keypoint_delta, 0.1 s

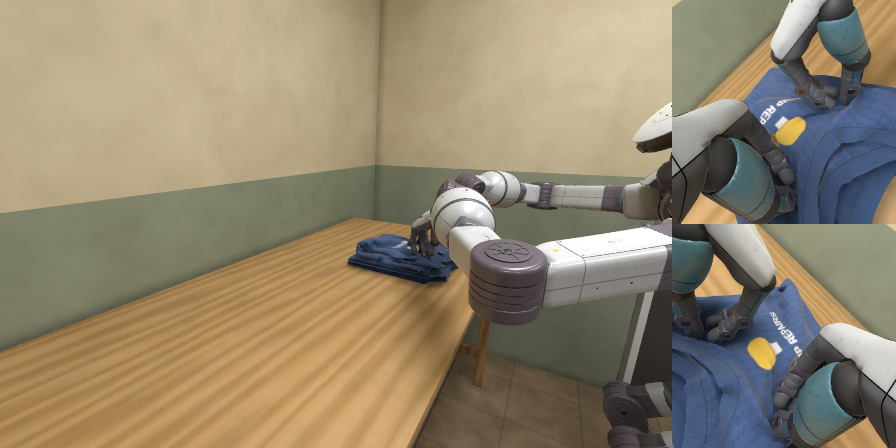R 367 378 1197, 0 100 0, -99 0 15, 4, tips 22 46 153, 30 70 155, 6 70 155. L 304 379 1070, 0 100 0, 51 0 -86, 4, tips 21 -46 153, 30 -70 154, 6 -70 155. Base. Camera 454, 0 24 97, 100 0 0

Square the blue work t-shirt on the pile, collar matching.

R501500499506501500497501501t500500500i500499500m499499500 L501501499503499496498499504t500500500 B500500500
